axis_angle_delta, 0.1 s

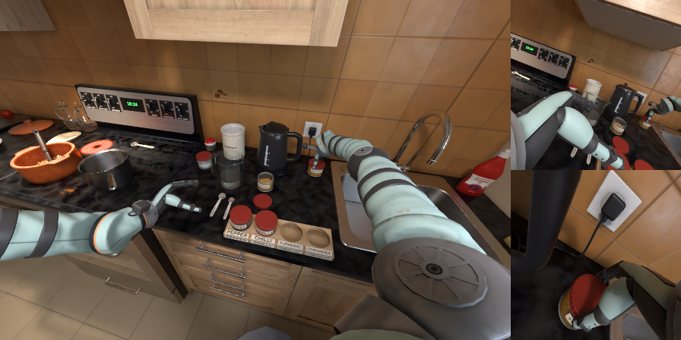R 549 -675 55, 9 5 -99, 47 -88 0, 69, tips 13 0 105, 18 83 106, 3 81 105. L 469 -89 206, -17 -91 -38, -98 21 -7, 81, tips 13 11 103, 18 -87 105, 3 -90 105. Base. Camera 87 -46 577, 67 -41 -62, -51 -86 2

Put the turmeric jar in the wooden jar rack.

right position: -0.1 0.0 0.2; gripper: 5.4; thumb: 0.2 4.3 -0.7; index: -0.1 -2.6 0.2; middle: 0.1 -1.8 -0.1
left position: 0.0 0.0 0.0; thumb: 0.0 0.0 0.0; index: 0.0 -0.2 0.0; middle: 0.0 -0.1 0.0
base: 0.0 0.0 0.0
